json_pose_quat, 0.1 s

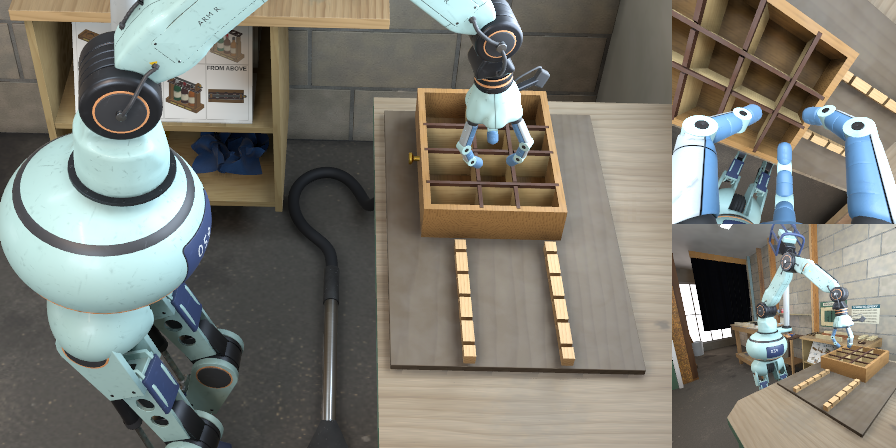R 540 167 955, 12 4 -99, 12 -99 -2, 49, tips 0 -35 146, 26 16 146, -27 16 146. Base. Camera 463 -1211 2189, -9 69 -72, 99 15 2
{"arm": {"position": [0.540, 0.167, 0.955], "rotation": [0.016, -0.996, -0.057, -0.063], "gripper": 0.049, "thumb": [0.000, -0.035, 0.146], "index": [0.026, 0.016, 0.146], "middle": [-0.027, 0.016, 0.146]}, "base": [0.000, 0.000, 0.000]}

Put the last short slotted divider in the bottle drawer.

{"arm": {"position": [0.507, 0.159, 0.974], "rotation": [0.030, -0.990, -0.059, -0.126], "gripper": 0.060, "thumb": [0.000, -0.038, 0.146], "index": [0.033, 0.019, 0.146], "middle": [-0.033, 0.019, 0.146]}}
